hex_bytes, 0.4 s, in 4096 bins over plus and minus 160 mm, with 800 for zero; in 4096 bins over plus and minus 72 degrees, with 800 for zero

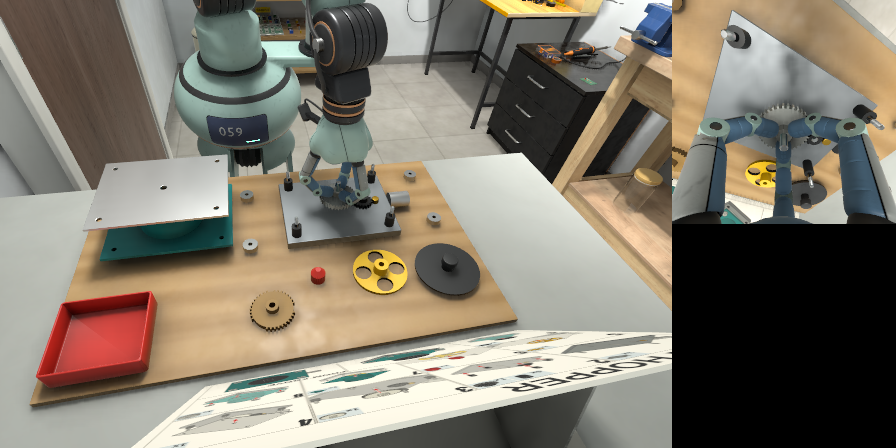R 24 418 488, 0 100 -1, 98 0 19, 13, tips 0 -15 132, 12 6 132, -13 7 132. Base. Camera 470, 3 71 71, 100 -5 0

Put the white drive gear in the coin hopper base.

80B800883800800800FFF8007F180481680B80C7E07FC807800800800
